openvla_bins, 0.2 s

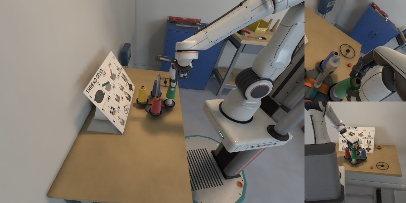R 117 -93 849, -7 75 66, 17 -64 75, 34, tips 21 39 177, 33 94 178, 8 94 178, -14 60 80, -31 59 72. Base. Camera 666, 8 -74 -66

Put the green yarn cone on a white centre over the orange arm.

127 132 131 129 128 126 35 128 128 128 128 128 128 128 128 128 128 128 128 128 128 128 128 128 128
